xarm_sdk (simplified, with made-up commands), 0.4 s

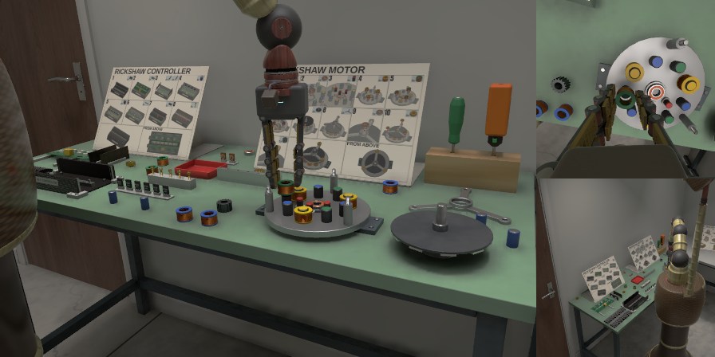R -1 -675 85, -1 0 -100, -37 -93 0, 32. Base. Camera -817 -548 361, 94 -11 -32, -13 -99 -5
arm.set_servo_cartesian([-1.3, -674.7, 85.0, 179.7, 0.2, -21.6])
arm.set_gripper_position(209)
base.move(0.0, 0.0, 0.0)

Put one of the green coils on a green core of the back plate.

arm.set_servo_cartesian([-1.1, -674.8, 74.4, 179.7, 0.3, -21.6])
arm.set_gripper_position(160)
base.move(0.1, 0.0, 0.0)
